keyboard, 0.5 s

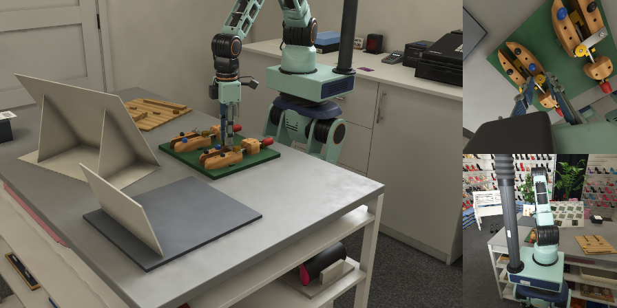R -10 560 1412, 1 100 1, -31 0 95, 32. Base. Camera 638, 0 40 92, 100 -1 0

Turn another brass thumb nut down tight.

> a1 f5 q35
